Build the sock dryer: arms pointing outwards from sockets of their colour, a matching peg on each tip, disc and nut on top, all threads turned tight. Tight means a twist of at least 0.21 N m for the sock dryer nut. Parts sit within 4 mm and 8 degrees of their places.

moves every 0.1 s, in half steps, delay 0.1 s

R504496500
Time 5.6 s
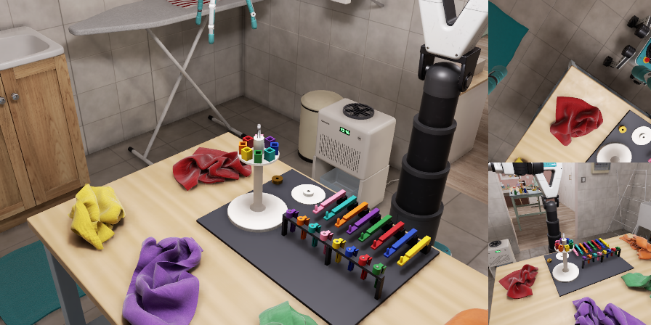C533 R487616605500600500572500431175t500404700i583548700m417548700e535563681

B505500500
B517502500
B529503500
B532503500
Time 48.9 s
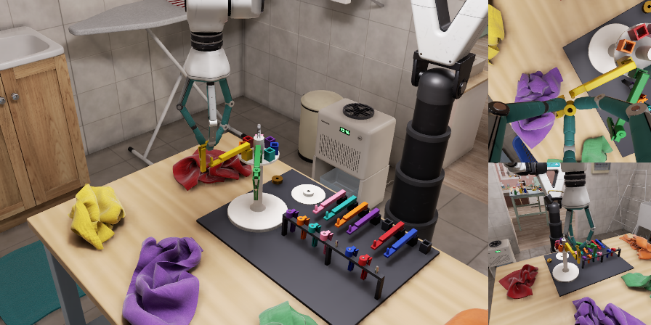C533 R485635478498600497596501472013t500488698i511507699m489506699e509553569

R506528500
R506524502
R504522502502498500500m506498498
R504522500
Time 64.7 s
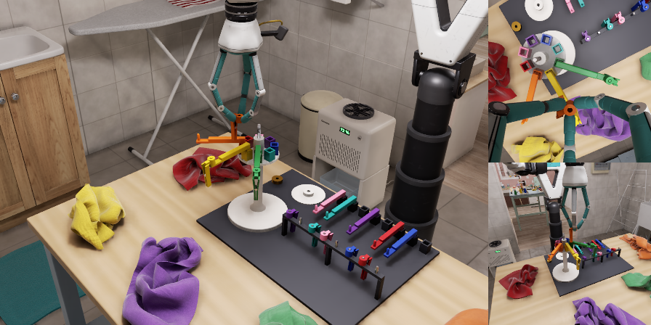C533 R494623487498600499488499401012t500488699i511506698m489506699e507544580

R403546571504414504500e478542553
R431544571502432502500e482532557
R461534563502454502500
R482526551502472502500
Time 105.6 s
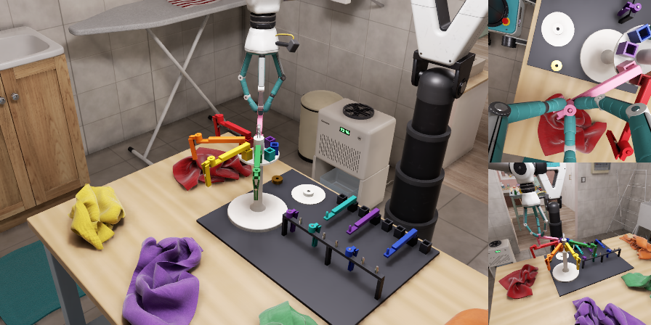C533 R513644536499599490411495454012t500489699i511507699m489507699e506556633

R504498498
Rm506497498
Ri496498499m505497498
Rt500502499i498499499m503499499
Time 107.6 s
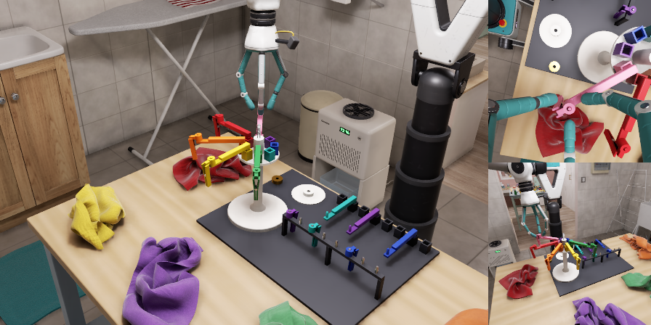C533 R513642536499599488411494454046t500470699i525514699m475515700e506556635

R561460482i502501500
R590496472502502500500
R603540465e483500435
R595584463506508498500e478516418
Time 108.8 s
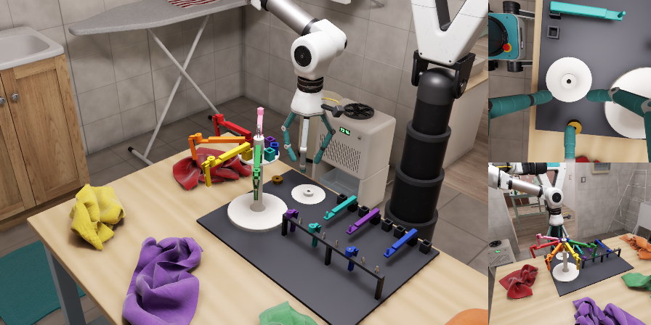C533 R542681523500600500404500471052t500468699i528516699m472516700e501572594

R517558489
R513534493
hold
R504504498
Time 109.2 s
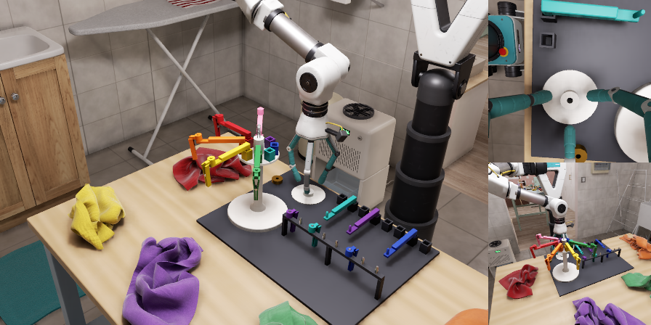C533 R544690521500600500404500472052t500468699i528516699m472516700e502577591

hold
hold
hold
hold
R502508500t500502500i498499500m503498500
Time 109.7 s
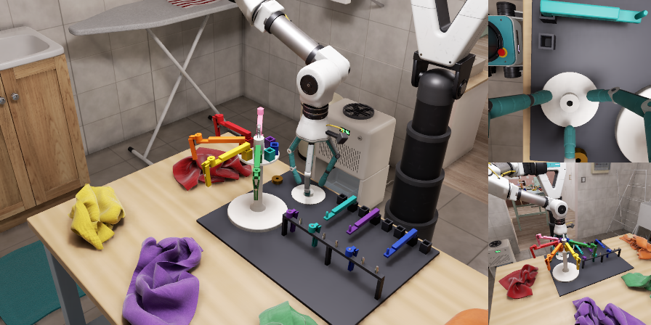C533 R545691520500600500404500472052t500468699i528516699m472516700e502578590

R502520502t500508500i493496500m507495500
R502526502t500511500i490494500m511494500
R504524500t500511500i490494500m511494500
R504516500t500501500i497499499m503498499
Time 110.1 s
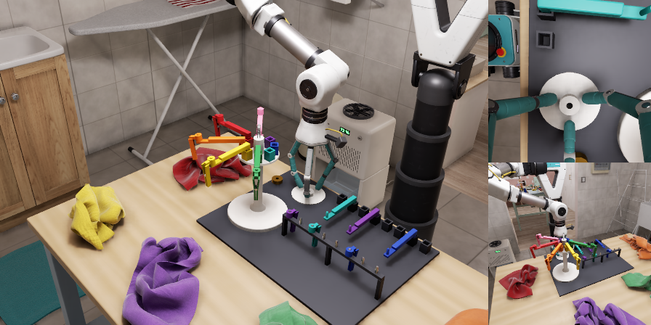C533 R544694521500600500404500472033t500477699i520511699m481511700e503579590

Rt500506498i492496497m508495497
Rt500510497i487493496m512493496
Rt500510498i489493497
Rt500508498i489494497m511494497
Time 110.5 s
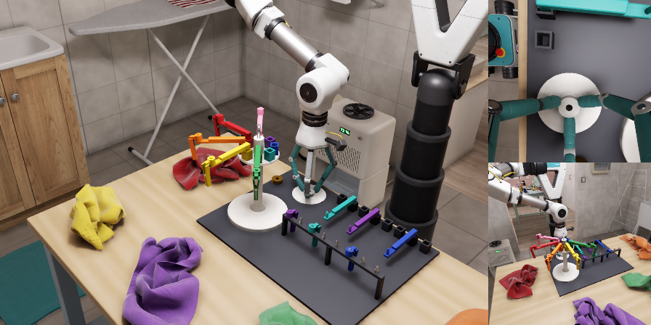C533 R545696521500600500404500472022t500482698i515509698m486508698e503581590

Rt500509497i489493496
R502498500m511493496
R502492500t500509498i488493496
R496478494
R495458484500498500500e498470496
R507436458500490500500e500454474
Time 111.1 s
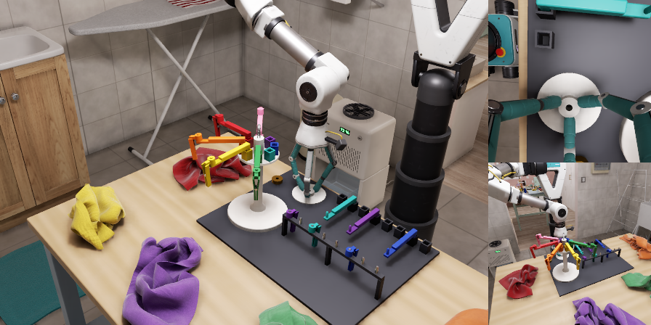C533 R544695521500600500404500472022t500482699i515509698m486508698e503580590

R525418434500480500500
R546410415500470500500
R559406406502464500500
R565404400502460500500
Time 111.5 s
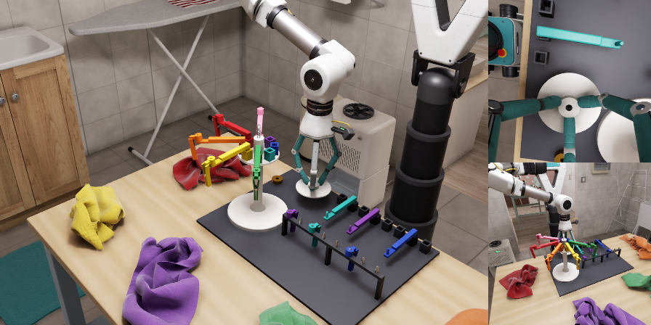C533 R548681509500600500408500461022t500482699i514509698m486508698e505570578

R564404394500460500500
R560410390500462500500e543448401
R558420386500464498500e549456401
R557444376500466498500e557474398
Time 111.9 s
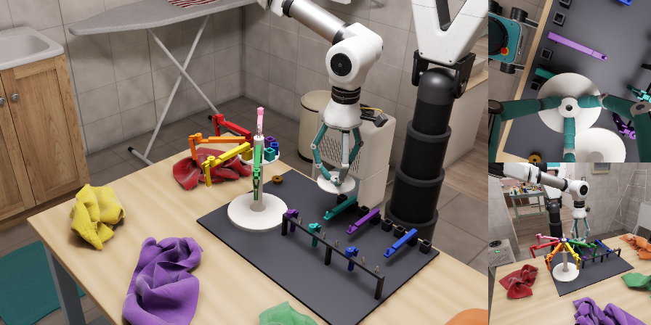C533 R557667493500600500418500443022t500482699i514509698m486508698e510564565

R555478374500470498500t500509497i489492496m512494496e563500398
R546532387498480500500e563534406
R535578408e558558424
R523610437e546578443
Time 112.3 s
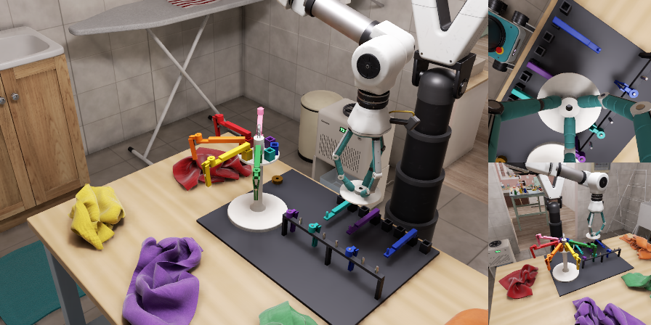C533 R566662472501600501430501429022t500482698i515509698m486508698e520562547

R513616461e535578464
R507602480e526566478
R505582492
R504560498
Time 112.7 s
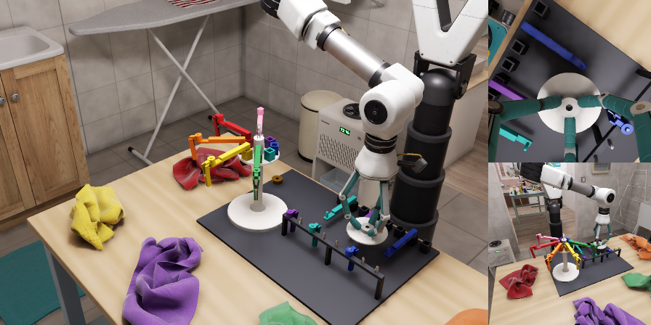C533 R569683463501600501430501428022t500482698i515509698m486508698e528577538

R504544500
R502534498
R502530500
R502520500
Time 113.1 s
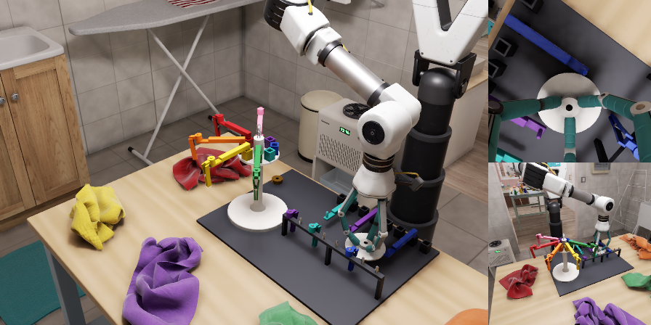C533 R569691463501600500430500428022t500482698i515509698m486508698e530581538

Rm511492496
hold
hold
R502508500500500502500
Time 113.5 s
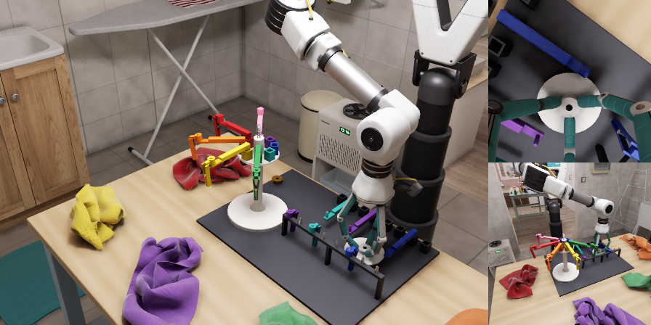C533 R569693463500600500430500428022t500482698i515509698m486508698e530582538

R502518500
R502516500
R502508500500500502500
hold
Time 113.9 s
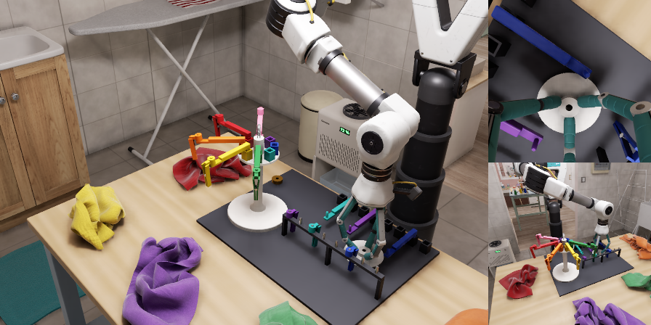C533 R569695463500600500430500428022t500482698i515509698m486508698e531584537

hold
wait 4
R500500500
hold
hold
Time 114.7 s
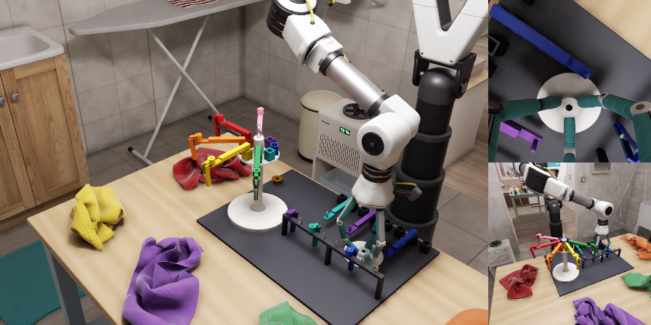C533 R568696463499600500430499428022t500482698i515509698m486508698e531584537

hold
Rt500507498i492494497m508495497
Rt500502499i497498499m503498499
Rt500499500i501500500m499500500
Rt500499500i501501500m499501500
Rt500498500i502501500m498501500
Rt500498500i502501500m498501500
Rt500494500i506503500m493504500
Rt500491501i508505501m491506501
Rt500490501i509505501m490506501
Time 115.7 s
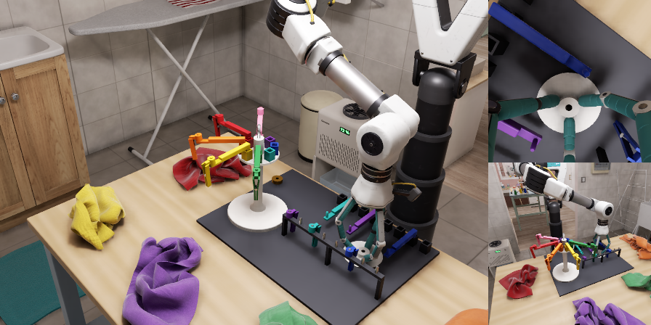C533 R568696463499600500430499428029t500478698i518510698m483510698e531584537

Rt500492501i507504501m492505501
R504500500i506503501
Rt500499500i500500501m500500501
R504496500t500506499i493496499m508495499
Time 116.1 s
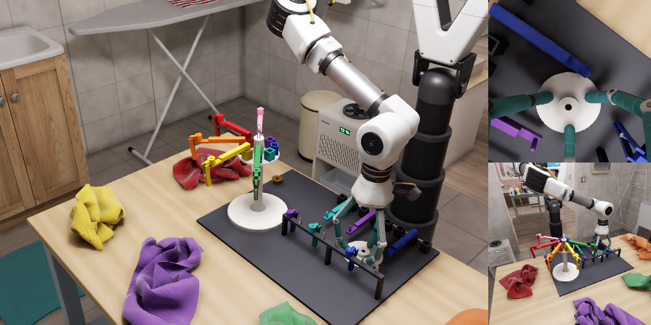C533 R568695463499600500430499428049t500469699i526515699m473516699e531584537

R504480500t500511498i487492497m514492497
R504460504502494500500t500511498i486492496m514492496
R507440517500466500500t500497502i505503502m495503502e481454509
R510432533500432500500m491505503
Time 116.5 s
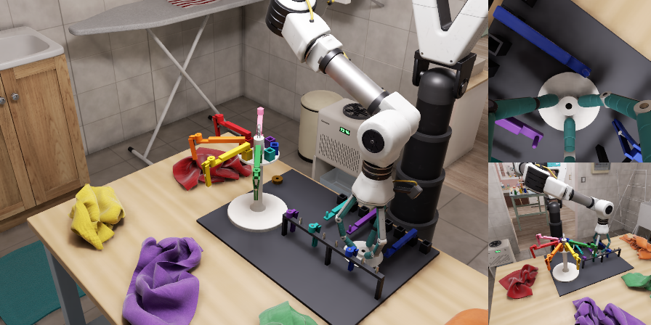C533 R568693463499600500431499428024t500479697i514508696m485509697e530582538

R515440545500406500500t500494502
R519450549502392500500
R522468552502386500500m499501500e481464519
R526480554502382500500e485468515
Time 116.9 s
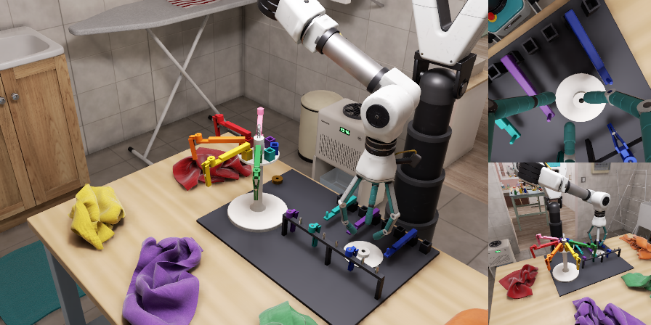C533 R570683470499600499472499404042t500472700i524514700m477513700e525574541

R528496560502382498500e485480517
R528508562502388498500e487488515
R526518560502406498500
R523520550500430500500
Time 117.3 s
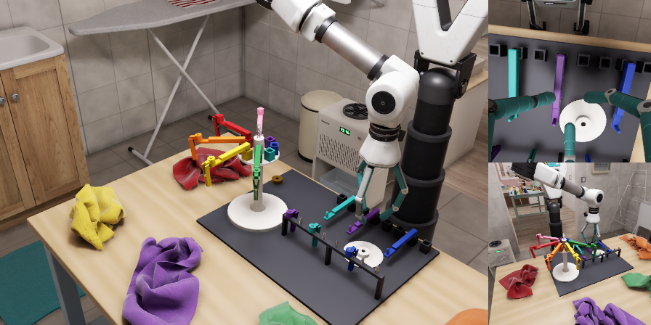C533 R574681479500600500539500408043t500472700i524514700m476514700e522569544

R514514531500458500500
hold
hold
R504500500
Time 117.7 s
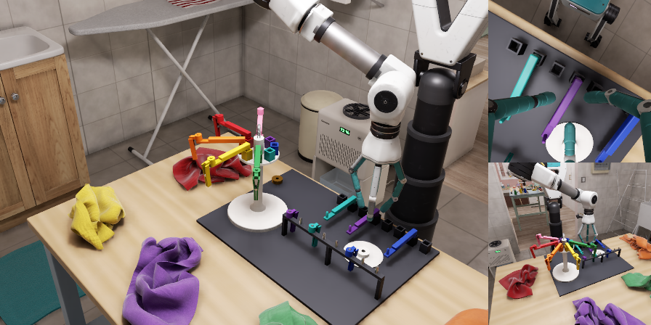C533 R577684486500600500566500425043t500472700i524514700m476514700e521570546

hold
hold
R504510502t500506500i495497500m505497500
R504522502t500512500i490494500m510494500
R504528502t500513500i489494500m510494500
